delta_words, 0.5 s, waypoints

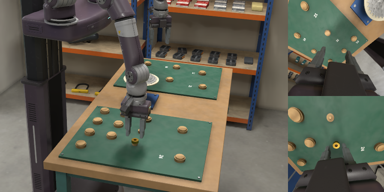R 0 744 1285, 0 100 0, 97 0 -24, 40. L 96 596 1885, 1 100 0, -96 1 -26, 67. Base. Camera 793, 2 42 91, 100 -4 0

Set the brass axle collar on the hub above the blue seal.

R right 1 down 24 away 2 L right 0 B500500500
